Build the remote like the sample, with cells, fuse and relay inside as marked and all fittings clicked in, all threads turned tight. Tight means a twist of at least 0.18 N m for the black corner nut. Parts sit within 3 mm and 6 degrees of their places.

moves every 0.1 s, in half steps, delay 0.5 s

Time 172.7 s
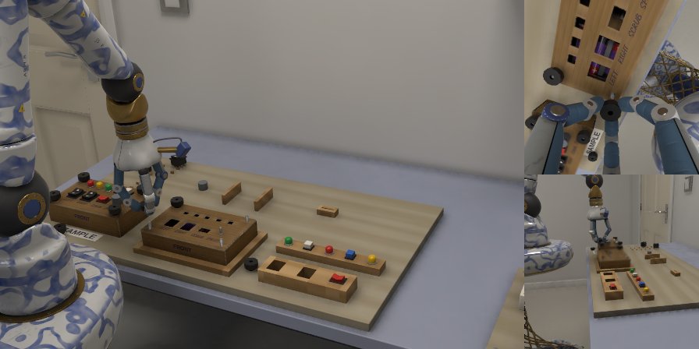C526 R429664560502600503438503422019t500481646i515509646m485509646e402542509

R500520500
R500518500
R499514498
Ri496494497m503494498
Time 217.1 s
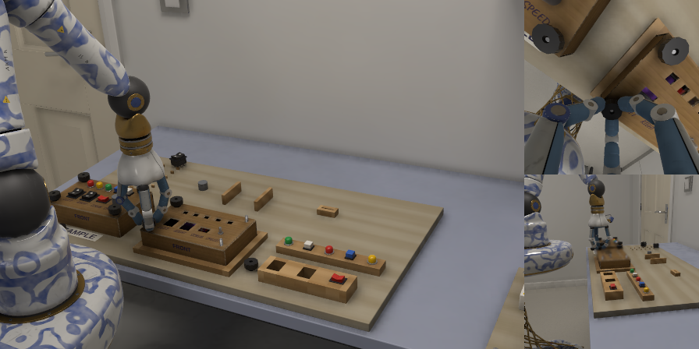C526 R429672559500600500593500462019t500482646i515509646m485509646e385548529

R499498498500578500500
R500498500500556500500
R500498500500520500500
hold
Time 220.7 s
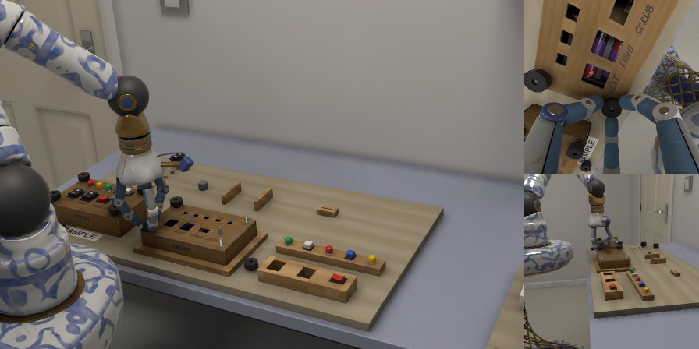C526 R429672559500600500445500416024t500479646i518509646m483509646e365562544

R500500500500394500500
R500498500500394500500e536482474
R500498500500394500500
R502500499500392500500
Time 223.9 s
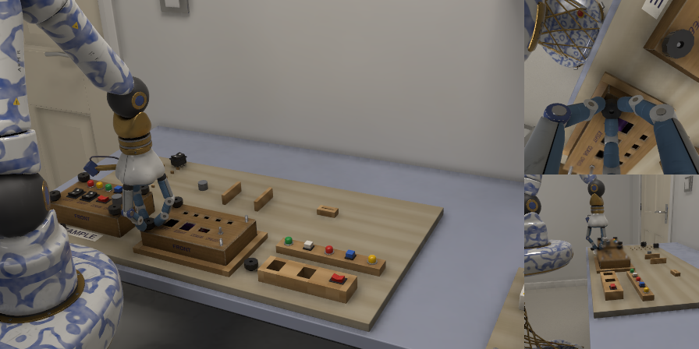C526 R429672560500600500551500586019t500482647i515508646m484509647e394545523

Rt500511494i482496491m514486491
Rt500513493i480495489m516485489
Rt500515493i478494488m518484488
Rt500515492i477494487m518483487
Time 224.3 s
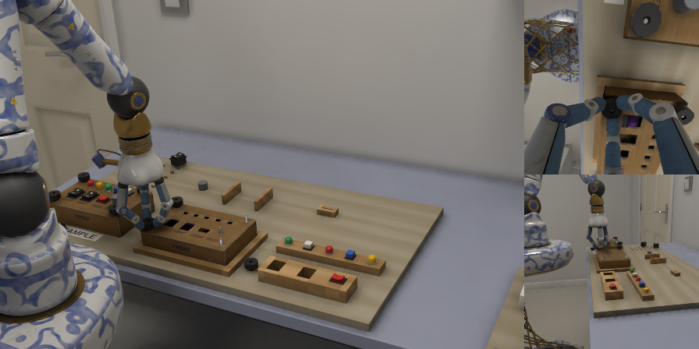C526 R429672560500600500583500555019t500483646i516506646m486511647e392546525

R499498498500524500500i477494488
R499498498500564500500
R500500500500570500500
R500500500500538500500
Ri476496488m517481487
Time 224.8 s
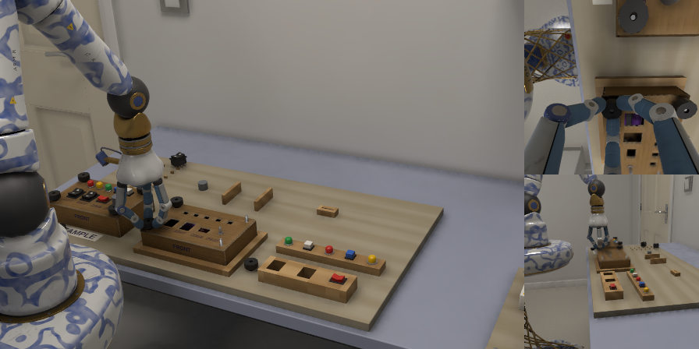C526 R429672560500600500587500550018t500483646i516507646m485511647e392546525

hold
hold
R500498500500542500500t500514493i475498487m516480487e485504510
R500498500500578500500
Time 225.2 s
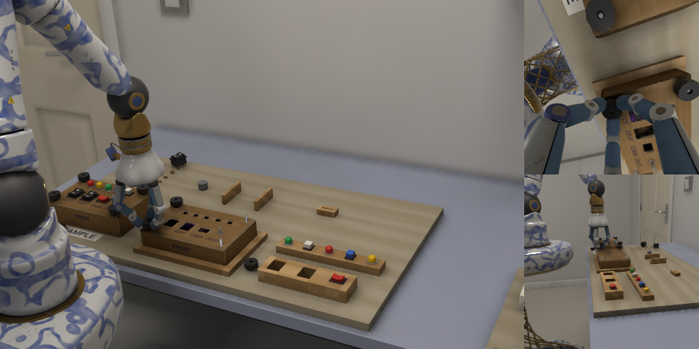C526 R429672560500600500598500518018t500484646i516506646m486511647e390546527

R499500498500560500500
R499500498
Ri474500487m515478487
hold
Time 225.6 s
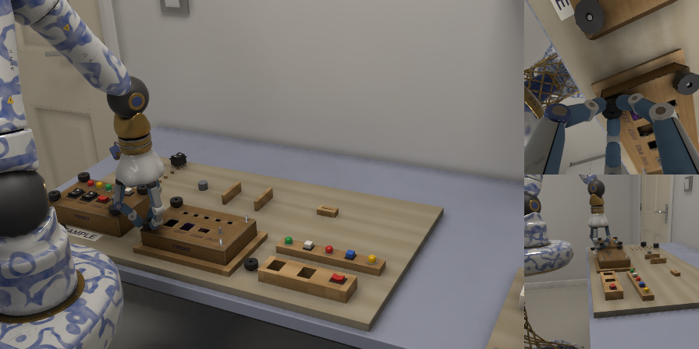C526 R429672560500600500599500514018t500484646i516506646m486511647e389546527

Rt501514493i473502487m514476487
R499498498500516500500
R499498498500542500500
R499500498500544500500
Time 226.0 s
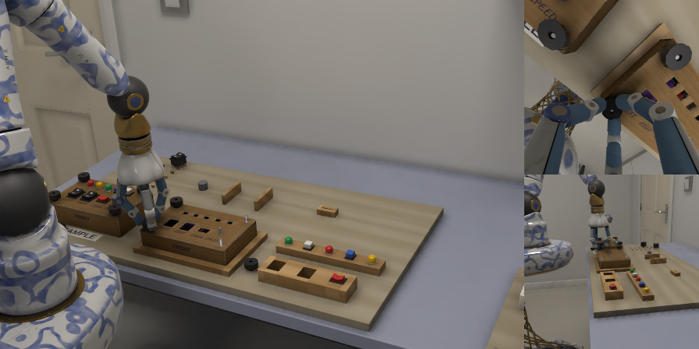C526 R429672560500600500597500476018t500484646i516505646m486512646e386547529

R499500498501524502500t501514493m514475486
hold
R499498498500502500500
hold
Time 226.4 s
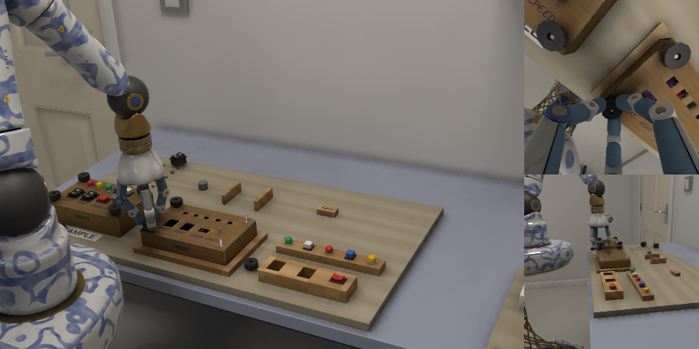C526 R429672560500600500597500474018t500484646i516505646m486512646e386548529

hold
R499500498500522500500
R499500498500538500500e482508512
R499498498500528500500
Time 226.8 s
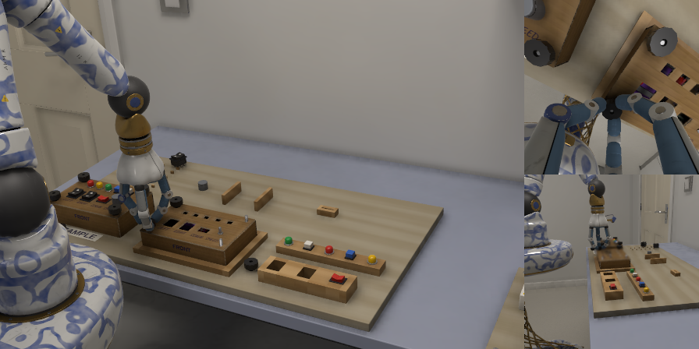C526 R429672560500600500588500453018t500484646i516505646m486512646e385548530

hold
hold
hold
Rt501509496i483499493m511485492
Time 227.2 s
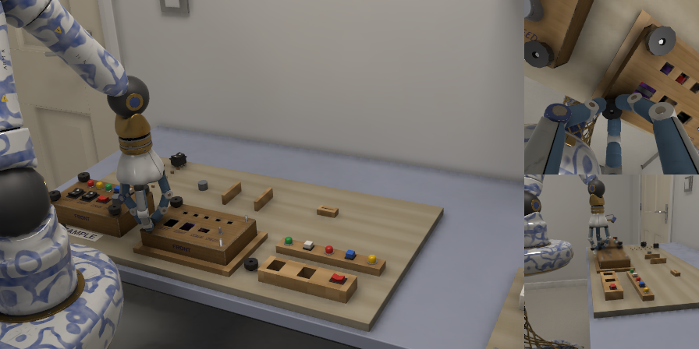C526 R429672560500600500588500452018t500484646i516505646m486512646e384548531

Rt500501499i497500499m502497499
R499498498t500499500i500501500m499500500
Rt500498500i500502500m498500500
Rt500498500i500503500m497500500
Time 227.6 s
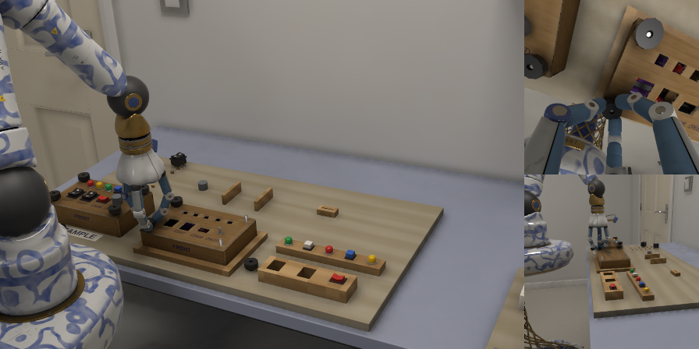C526 R429672560500600500579500439018t500484646i516504646m487513646e382549532

Rt500498500i501503500m497500500
Rt500494500i504507500m493501500
Ri504508500m493500500
Rt500495500i503507500m495499500
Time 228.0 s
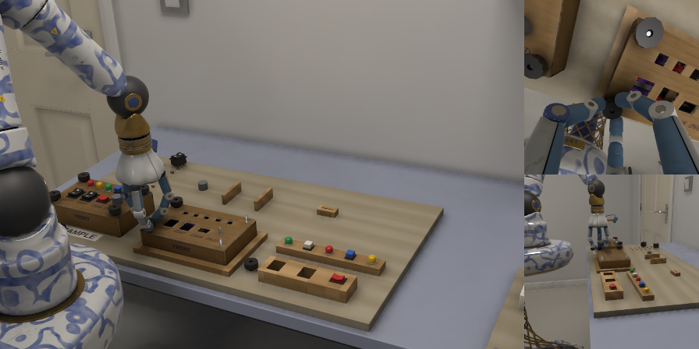C526 R429672560500600500579500439021t500482646i519503646m487515647e382549532

Ri501503500m497498500
hold
Ri499500500
hold
